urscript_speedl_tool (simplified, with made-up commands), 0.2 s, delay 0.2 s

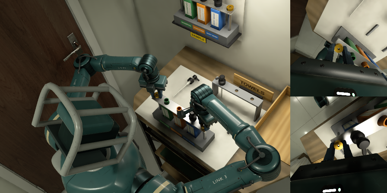R 30 1027 572, 0 100 0, -49 0 87, 25. L -158 1025 745, -1 100 0, 95 1 -32, 25. Base. Camera 1203, -16 80 58, 98 20 0

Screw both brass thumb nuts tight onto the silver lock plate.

right: speedl(in_tool([-0.001, -0.001, 0.000, 0.01, -0.01, 2.11]), a=5)
right: rq_move(209)
left: speedl(in_tool([0.000, 0.000, 0.000, -0.04, 0.01, 2.07]), a=5)
left: rq_move(209)
set_base([0.000, 0.000, 0.00])
